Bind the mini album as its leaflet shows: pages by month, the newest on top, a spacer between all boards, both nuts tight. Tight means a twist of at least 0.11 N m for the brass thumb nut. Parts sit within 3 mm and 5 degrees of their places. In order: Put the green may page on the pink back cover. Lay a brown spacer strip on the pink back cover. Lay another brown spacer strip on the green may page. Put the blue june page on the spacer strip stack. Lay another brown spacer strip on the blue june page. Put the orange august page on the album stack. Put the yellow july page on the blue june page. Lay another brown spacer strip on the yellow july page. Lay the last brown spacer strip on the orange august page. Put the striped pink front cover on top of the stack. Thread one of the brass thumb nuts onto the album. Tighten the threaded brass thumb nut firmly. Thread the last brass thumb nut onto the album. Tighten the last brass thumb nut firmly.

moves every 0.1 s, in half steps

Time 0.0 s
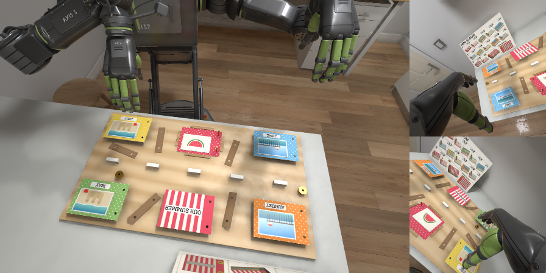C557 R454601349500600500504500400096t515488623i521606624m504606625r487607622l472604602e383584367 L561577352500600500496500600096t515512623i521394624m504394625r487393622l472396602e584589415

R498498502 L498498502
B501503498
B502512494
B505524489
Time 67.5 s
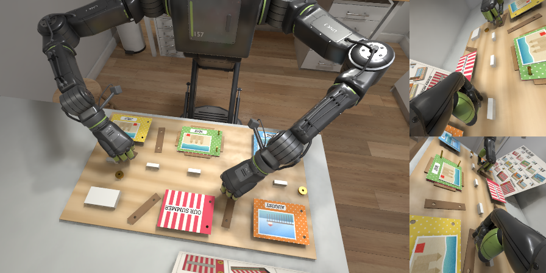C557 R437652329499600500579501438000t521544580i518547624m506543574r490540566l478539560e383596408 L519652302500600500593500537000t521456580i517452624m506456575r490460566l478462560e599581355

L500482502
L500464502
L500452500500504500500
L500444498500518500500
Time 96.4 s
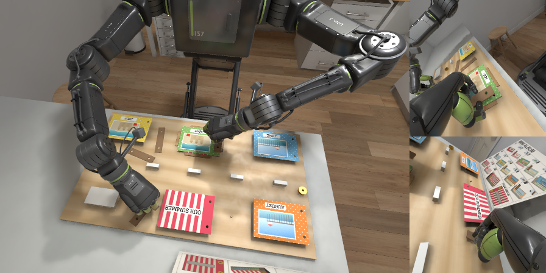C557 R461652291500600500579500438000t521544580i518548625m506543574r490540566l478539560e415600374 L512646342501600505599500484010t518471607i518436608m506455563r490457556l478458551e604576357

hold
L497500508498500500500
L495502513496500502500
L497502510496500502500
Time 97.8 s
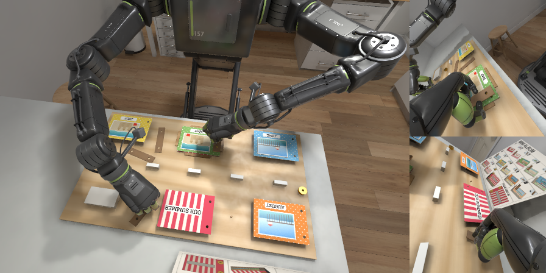C557 R461652291500600500579500438000t521544580i518548625m506543574r490540566l478539560e415600374 L511648344500600503599501484010t518471607i518436608m506455563r490457556l478458551e604577358

L500506502
L500512502
L500518502
L500522502
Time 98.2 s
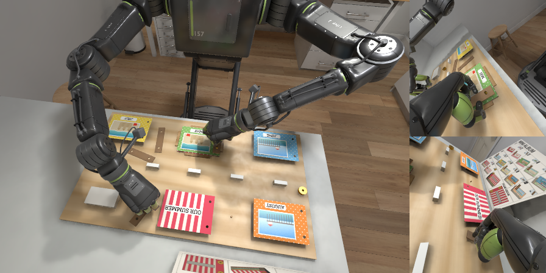C557 R461651291500600500579500438000t521544580i518548625m506543574r490540566l478539560e415600374 L511651344500600503599501484010t518471607i518436608m506455563r490457556l478458551e604579357

L500522502
L500512502
L498502502
hold
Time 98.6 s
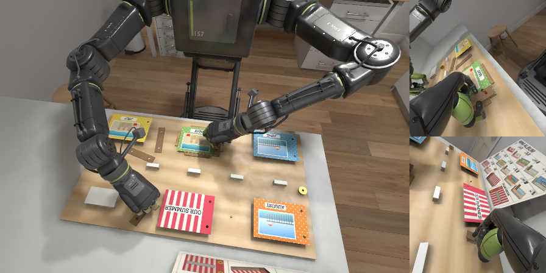C557 R461652291500600500579500438000t521544580i518548625m506543574r490540566l478539560e415600374 L511655344500600503599501484010t518471607i518436608m506455563r490457556l478458551e603581357

hold
L500496502t500496498i501504498
L500494502t500499499i500501499
L500494502t500501500i500499500
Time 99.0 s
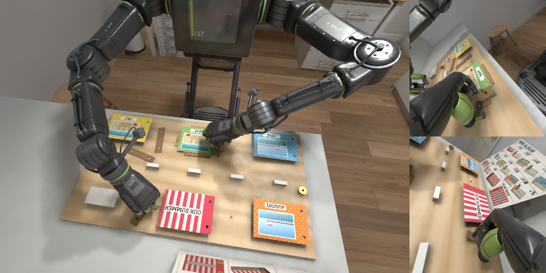C557 R461652291500600500579500438000t521544580i518548625m506543574r490540566l478539560e415600374 L511654344500600503599501484010t518471607i518436608m506455563r490457556l478458551e603581357

L500494502t500504500i500497500
L500492502t499506500i499495500
L500488502t499507501i499493500m500501505r500500503l500502504
L500480502t499504500m500500506r500501503l500501503
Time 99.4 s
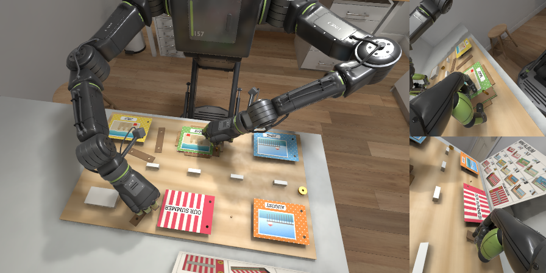C557 R461652291500600500579500438000t521544580i518548625m506543574r490540566l478539560e415600374 L511653344500600503599501484018t517477607i517431608m506456564r490458556l478459551e603580357

L500470502m500500506r500502507l501502506e498478500
L500458502m500500506r500501504l501500503e500474502
L502448502500496498500m500501505r500500504l500500503
L520444500500478498500r500500502l500500502
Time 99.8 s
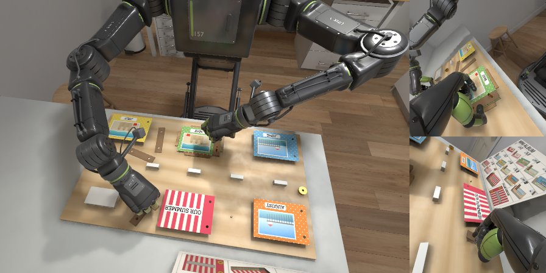C557 R461652291500600500579500438000t521544580i518548625m506543574r490540566l478539560e415600374 L512644344501600503599500486021t517478607i517428608m506456572r490459562l478460557e604575358

L540448498500458500500r500500502
L554464498500446500500m500500501r500500502
L560482498500442500500r500500502l501500501e550466551
L560494498500440498500e550476551
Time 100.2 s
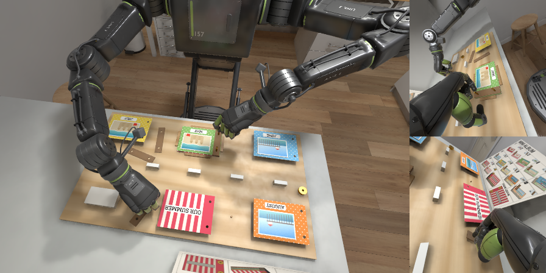C557 R461651291500600500579500439000t521544580i518548625m506543574r490540566l478539560e415600374 L523637342500600502597500524021t517478607i517428608m506457574r490459565l478460558e616566368

L560498498500440498500r500501501e543494548
L560498498502440498500l500501501
L562498498502440498500
L562498496500440498500
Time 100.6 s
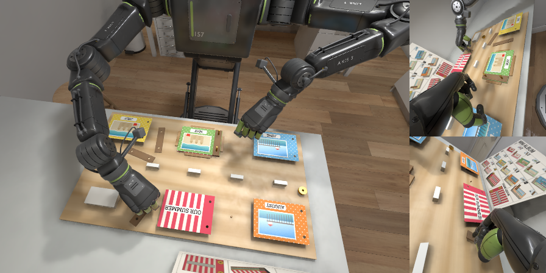C557 R461651291500600500579500438000t521544580i518548625m506543574r490540566l478539560e415600374 L537637341500600502576499564021t517478607i517428608m506457574r490460566l479461560e626567379

L562500496500438496500
L562502498502440496500
L560502498502442498500
L554506496502446498500
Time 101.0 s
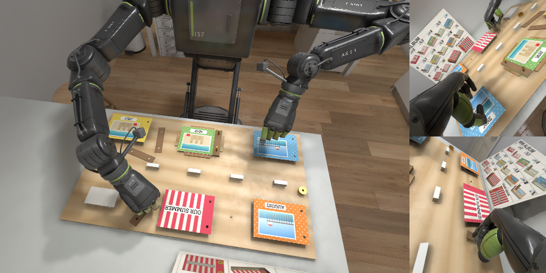C557 R461651291500600500579500438000t521544580i518548625m506543574r490540566l478539560e415600374 L551637340499600502539499592021t517478607i517428608m506457574r490460566l479461560e632572388

L546512497502452496500
L532520499502466496500
L516522500502480498500
L506512501500490498500
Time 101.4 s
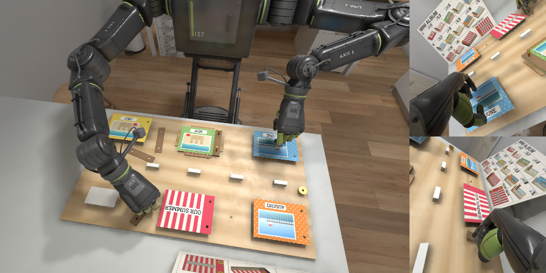C557 R461652291500600500579500438000t521544580i518548625m506543574r490540566l478539560e415600374 L558641339500600502513498599021t517478607i517428608m506457574r490460566l479461560e633575389

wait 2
L498498502
hold
L498498502
hold
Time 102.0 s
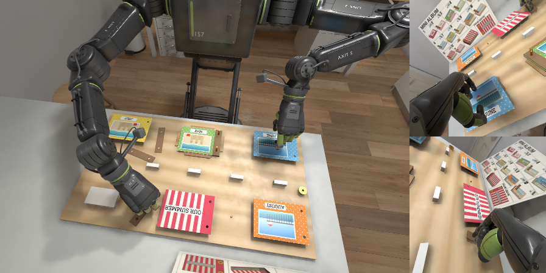C557 R461651291500600500579500438000t521544580i518548625m506543574r490540566l478539560e415600374 L558641339501600502512498599021t517478607i517428608m506457574r490460566l479461560e633575388

L496498502
hold
hold
L500498502
Lt500501501i500497501m500500501
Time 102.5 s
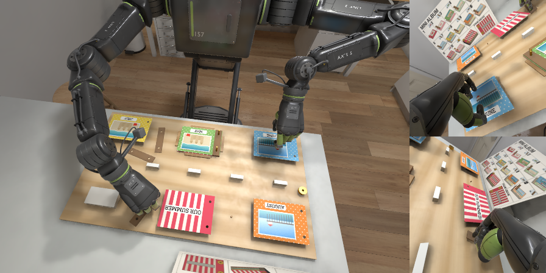C557 R461651291500600500579500438000t521544580i518548625m506543574r490540566l478539560e415600374 L558642339501600502512498599021t517478607i517428608m506457574r490460566l479461560e633575388

Lt500510509i500487504m499496512r500500506l500500501
Lt501528514i501463506m498473534r499492526l501500515
Lt500544506i503455502m498435537r496456547l497479540
Lt498544493i505459494m499422520r492421535l490439539
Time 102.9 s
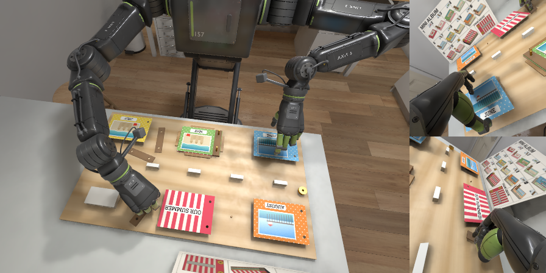C557 R461651291500600500579500438000t521544580i518548625m506543574r490540566l478539560e415600374 L558642339501600502512498599096t517514620i518386614m504414615r484439607l478454591e633575388

Lt497531487m500443501r498425513l490415506
Lt499514490i502490495r503454494l493436485
Lm500490495r504481492l499474484
Lt500502497r502490494l501493492
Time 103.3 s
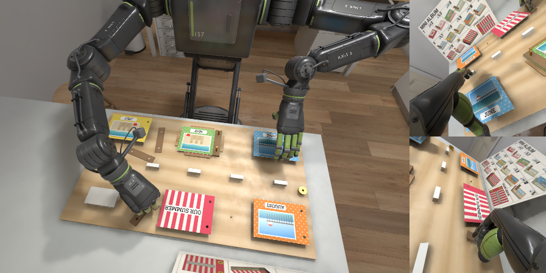C557 R461651291500600500579500438000t521544580i518548625m506543574r490540566l478539560e415600374 L558642339501600502512498599096t516535607i521371607m504372609r487373607l469378587e633575388

R499498506 Lm500496498
R499500510 Ll500497496
R500502516
R498502520
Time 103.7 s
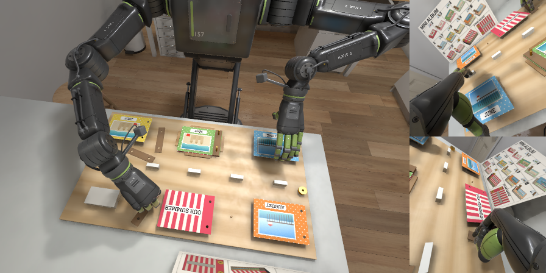C557 R462652293500600500579500438000t521544580i517548625m506543574r490540566l478539560e414600375 L558642339501600502512498599096t515536606i521371607m504370608r487369604l469376584e633575388

R497504524
R495504529
R493504531
R491502531i499500500
